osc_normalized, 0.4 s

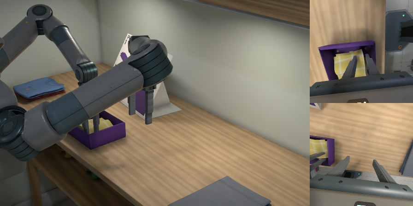R 543 -162 977, -5 0 -100, 0 -100 0, 90. L 472 81 836, 0 1 -100, -100 -5 0, 34. Base. Camera -372 -1507 1754, 54 74 -41, 80 -60 -3

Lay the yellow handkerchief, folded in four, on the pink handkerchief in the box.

[0.000, 0.000, 0.000, 0.000, 0.000, 0.000, -0.40, -0.012, 0.001, -0.008, -0.014, -0.005, 0.014, 0.67, 0.000, 0.000, 0.000]
